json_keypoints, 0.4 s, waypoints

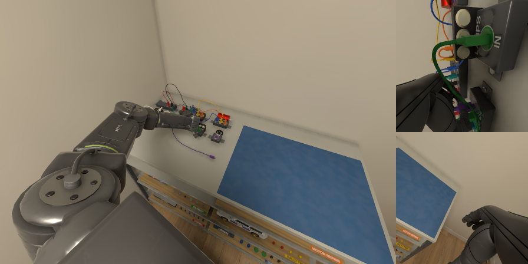R 343 -420 309, 1 0 -100, 100 1 1, 81, tips 13 -10 103, 18 89 104, 3 90 105, -11 90 102, -24 88 86. L 590 513 39, -9 76 -64, -99 -13 -2, 3, tips 13 -28 91, 16 -49 92, 6 -38 53, -8 -36 47, -18 -35 43. Base. Head 37 46. Camera 116 47 623, 56 42 -72, 60 -80 0
{"right": {"points": [342.6, -420.5, 429.5, 292.9, -420.8, 309.2, 393.5, -420.0, 309.8], "thumb": [12.5, -10.4, 103.3], "index": [17.7, 89.0, 104.3], "middle": [3.3, 89.6, 105.3], "ring": [-10.5, 89.9, 102.2], "little": [-23.7, 87.9, 85.7]}, "left": {"points": [600.8, 421.9, 115.5, 579.0, 512.0, 38.4, 601.3, 515.0, 38.9], "thumb": [13.4, -28.2, 90.9], "index": [15.5, -48.9, 92.2], "middle": [5.7, -37.9, 52.7], "ring": [-8.4, -36.3, 47.2], "little": [-18.3, -34.7, 42.6]}, "base": [0.0, 0.0, 0.000], "head": [0.638, 0.799]}

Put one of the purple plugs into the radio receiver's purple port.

{"right": {"points": [343.2, -420.1, 429.5, 293.3, -420.5, 309.3, 393.9, -419.7, 309.7], "thumb": [12.5, -10.3, 103.3], "index": [17.8, 89.0, 104.3], "ring": [-10.6, 89.9, 102.2]}, "left": {"points": [600.5, 423.1, 111.2, 579.8, 513.4, 34.2, 599.7, 516.0, 34.7], "thumb": [19.0, -56.0, 68.9], "index": [21.4, -23.2, 69.7], "middle": [5.7, -37.9, 52.6], "ring": [-8.5, -35.6, 46.8], "little": [-18.0, -34.7, 42.5]}}
